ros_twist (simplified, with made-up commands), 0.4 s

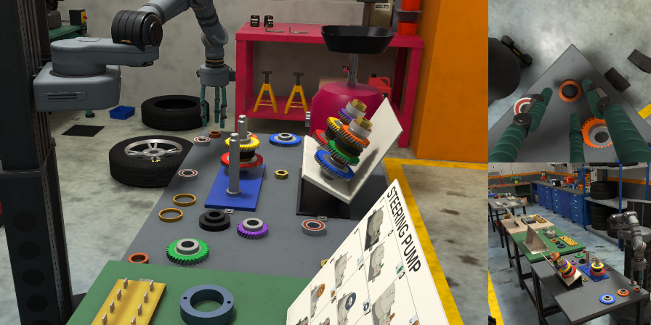R 462 333 13, 0 0 -100, 35 94 0, 56. Base. Camera 216 -1430 583, 18 91 -38, 98 -19 2

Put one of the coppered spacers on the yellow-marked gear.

twist: {linear: {x: 0.003, y: 0.000, z: -0.052}, angular: {x: 0.00, y: 0.00, z: 0.00}}
gripper: {position: 0.056}
cmd_vel: {linear: {x: 0.000, y: 0.000}, angular: {z: 0.000}}
